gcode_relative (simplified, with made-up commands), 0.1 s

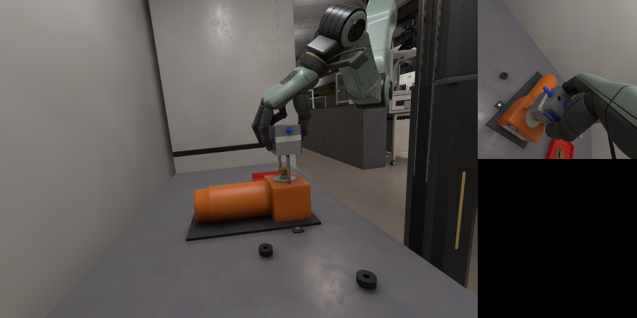R 427 432 195, 9 -28 -96, 95 31 0, 52, tips 19 21 149, 31 92 150, 9 92 150, -14 52 67. Camera 391 964 260, 27 -94 -19, -96 -26 -10

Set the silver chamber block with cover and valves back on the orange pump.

G91 G1 X-0.1 Y0.4 Z-5.7 A0.0 B0.0 C0.0 S37.3
